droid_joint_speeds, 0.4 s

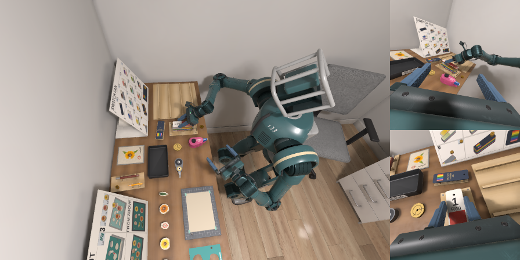R joints 56 48 -64 121 -153 81 66, 527 -180 66, 74 1 -67, 1 -100 0, 41. L joints 0 14 10 142 -98 73 -26, 361 104 186, 46 -89 -7, -88 -46 9, 110. Torso joints 298. Base. Camera 585 491 1004, -13 -54 -83, -99 12 7

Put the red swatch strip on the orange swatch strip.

[-0.02, -0.01, -0.01, -0.04, -0.02, -0.03, -0.01, 0.71, 0.00, 0.00, 0.00, 0.00, 0.00, 0.00, 0.00, 0.00, 0.000, 0.000, 0.000, 0.000]
